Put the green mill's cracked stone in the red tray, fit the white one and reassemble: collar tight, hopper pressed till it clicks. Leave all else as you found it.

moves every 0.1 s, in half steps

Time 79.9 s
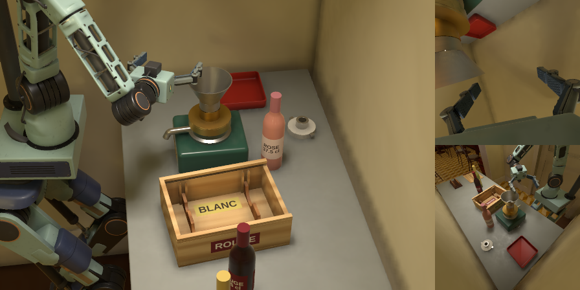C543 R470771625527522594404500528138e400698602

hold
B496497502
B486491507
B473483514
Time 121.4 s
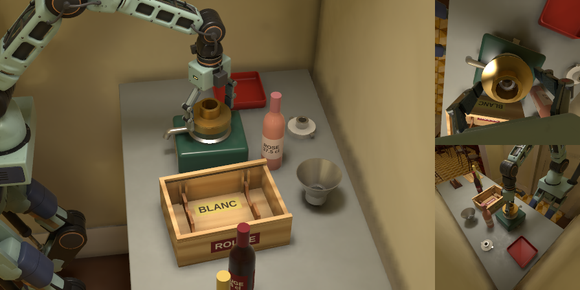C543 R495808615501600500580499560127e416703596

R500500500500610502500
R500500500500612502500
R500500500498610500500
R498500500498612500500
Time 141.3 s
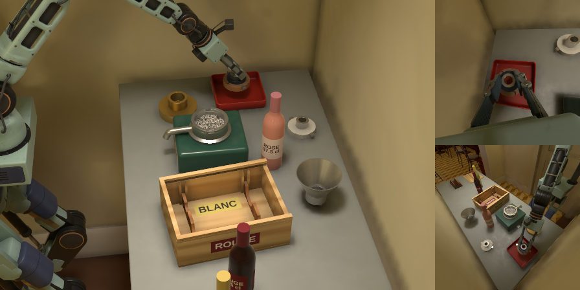C543 R514816679553579529547500412035e414708626

hold
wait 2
R506508499497500504500
R510520500497500506500
R508536499
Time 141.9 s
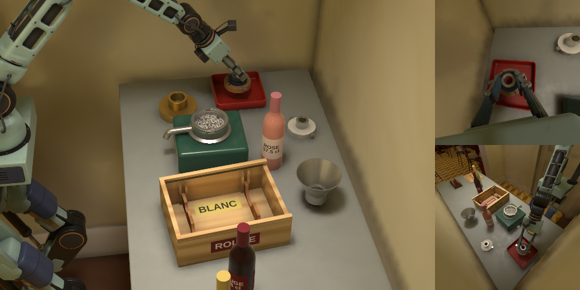C543 R515818679551581528547500412035e416711626

R502540498
R500530500
R500514500
R498506500
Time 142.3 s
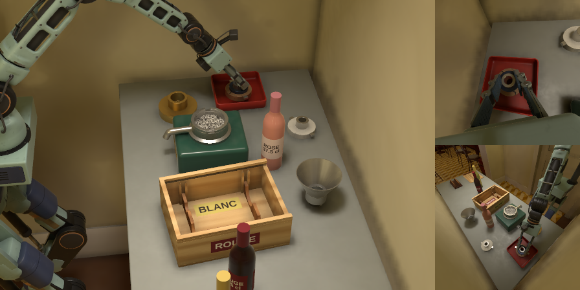C543 R516825679551581528547500412035e419714628

R498504500
R498504500
hold
hold
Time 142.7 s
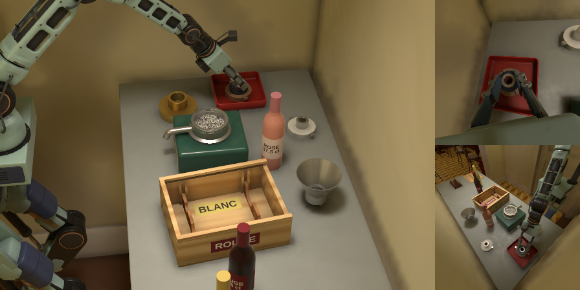C543 R515826679552581528547500412035e419714628

hold
hold
R500498500500500500500
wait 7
R500500500500500500540
R500500500500500500540
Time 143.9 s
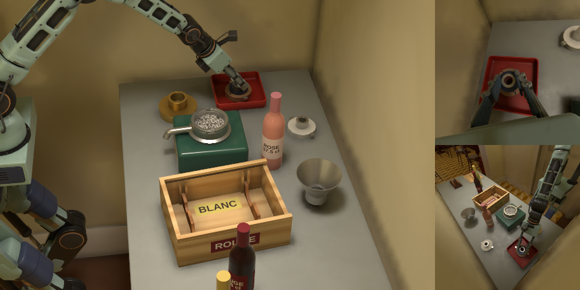C543 R515826679552581528547500412041e419714628

R500500500500500500540
R500500500500500500534
hold
hold
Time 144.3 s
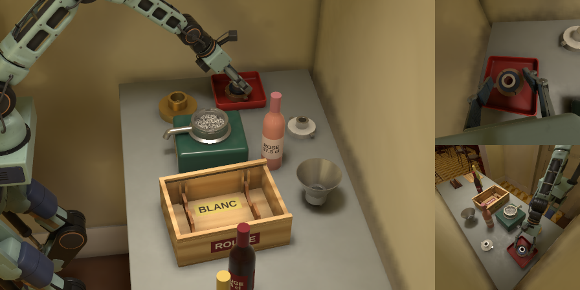C543 R515826679552581528547500412080e419714628

R498498500
R498490500500500502500
R500478498
R505468497500500502500
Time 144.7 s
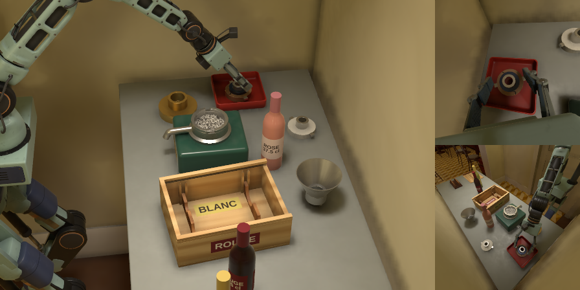C543 R515822679551581528547500412080e418713627

R508464491
R525464476500504502500
R543468457498510502500
R560476438497514504500
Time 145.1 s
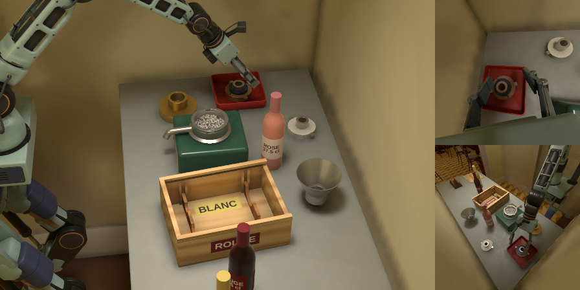C543 R522815672551582524543500410080e418711624

R570482428499516506500
R575486422499516506500
R575490422497514504500
R575494424497514504500
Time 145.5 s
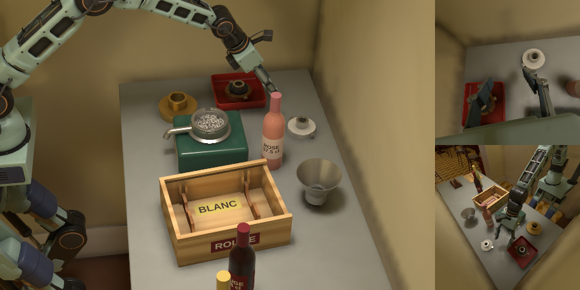C543 R538812655550585517532500405080e426717619

R573498424499516506500
R570504430499514504500
R567510437498512502500
R548518460498508502500
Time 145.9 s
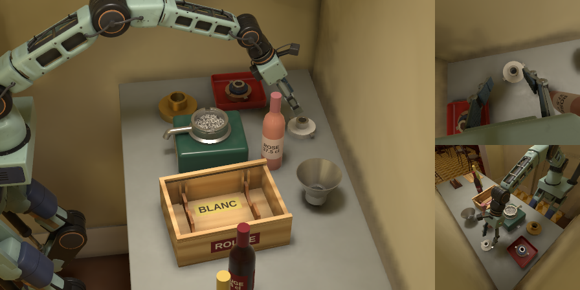C543 R553813640548587511523500403080e435729615

R531524477500504500500
R518528491
R509524498
R504514503
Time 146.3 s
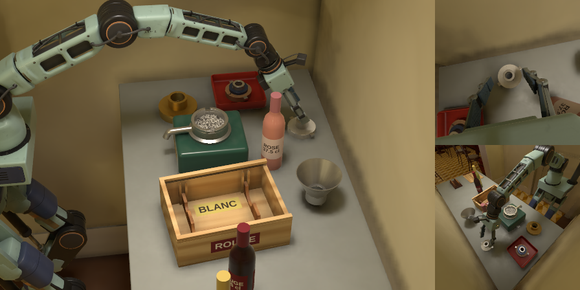C543 R556819639548587511522500402080e439736614

hold
hold
hold
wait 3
R504510499500502500482
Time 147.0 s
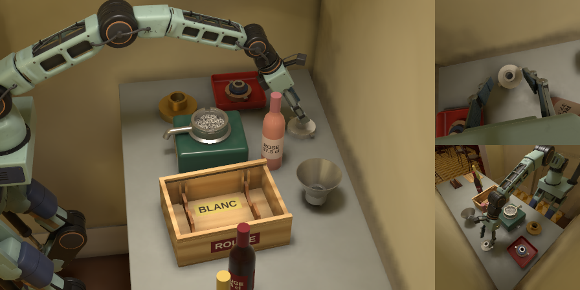C543 R556819639549587511522500402080e439736614

R510520500
R514536501
R516544501
R512540502
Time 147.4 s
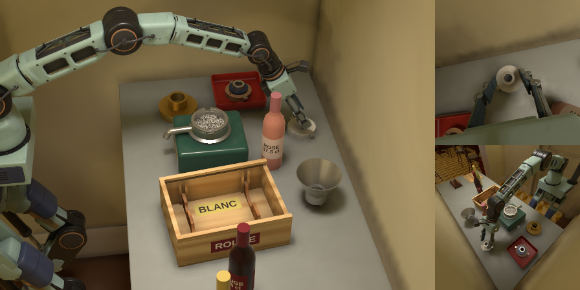C543 R559826639548587511521500402062e442743615

R508526501
R504512501
hold
hold
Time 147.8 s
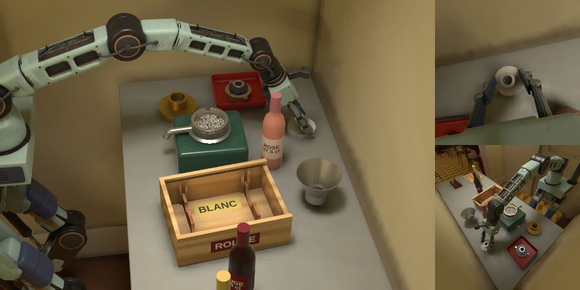C543 R560830639549587511521500402062e443746615

hold
R500500500498500500460
R500500500498500500460
R500500500500500500460
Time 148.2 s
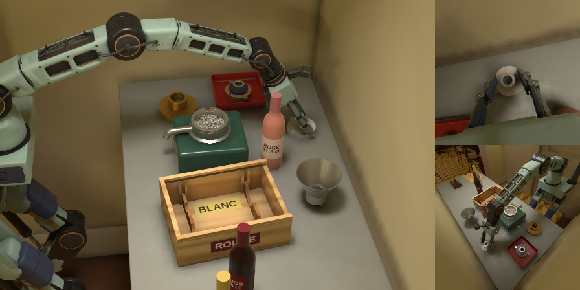C543 R560829639549587510521499402051e443746615

R500500500500502500460
R500500500500500500460
R500500500500500500467
hold
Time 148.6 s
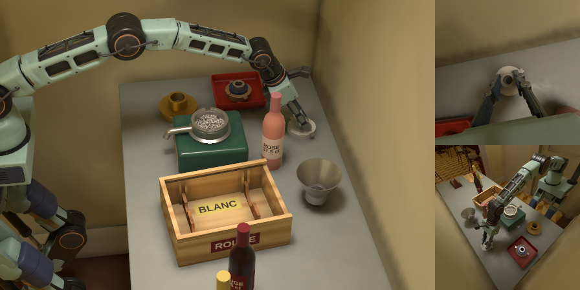C543 R560829639549587510521499402033e443746615

hold
hold
hold
R500488500
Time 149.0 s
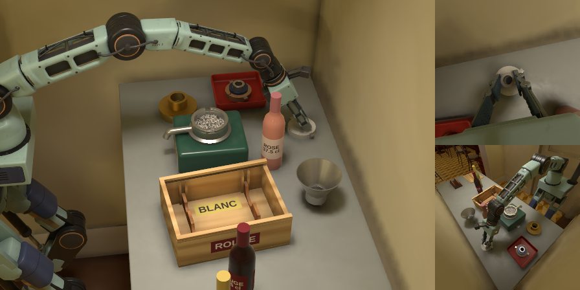C543 R560829639549587510521500402032e443746615

R498476500
R493462503
R480454507500502500500
R460440509500504500500
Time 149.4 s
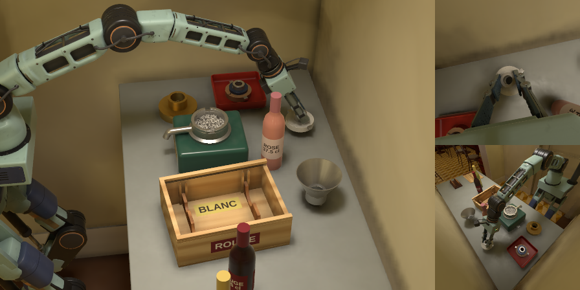C543 R557822640549587510520500402032e441740616

R439432511500506502500
R425430509500510502500
R418434503500512502500
R416438495500514502500
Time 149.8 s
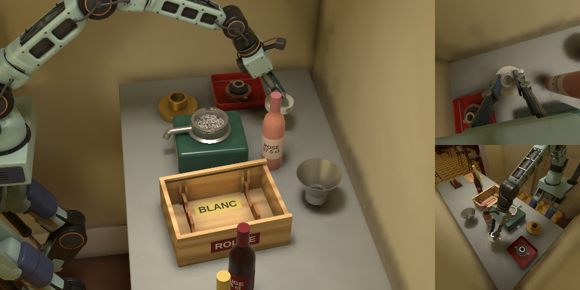C543 R541807641549587506512500401032e428719619

R413440488498516502500
R410444481498518502500
R411448473500520502500
R411454463500522502500
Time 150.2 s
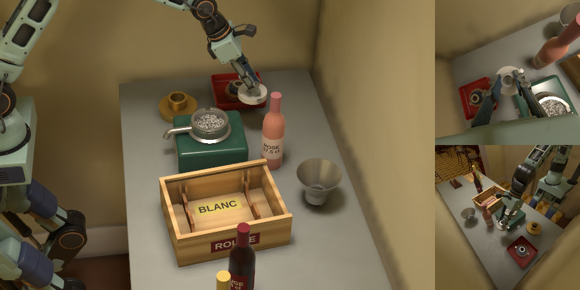C543 R521796637550587499498500400032e410703620

R413458455500522502500
R416466448498522502500
R420474438498524500500
R429488434498524500500
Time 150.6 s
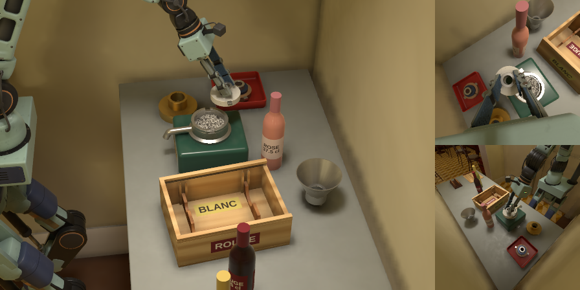C543 R503790625549587491482500402032e392693617

R439498436500522500500
R458510450500516502500
R476518465498512502500
R491522484
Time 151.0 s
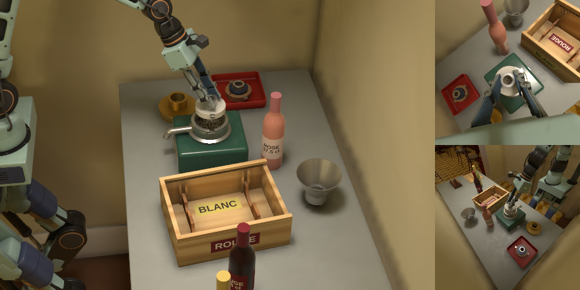C543 R495793615547587485471499404032e386690614

R497522495
R498512500
hold
R500498500
hold
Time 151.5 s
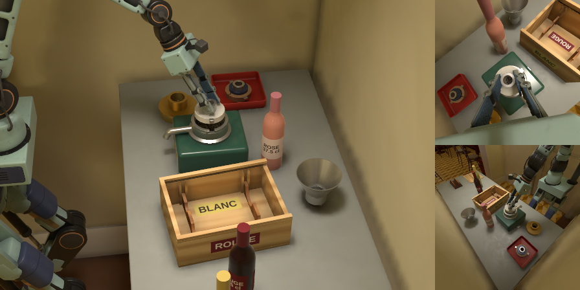C543 R495795615547587485471499404032e387690615

hold
hold
hold
R500500500503498496500
R498504498503496492500
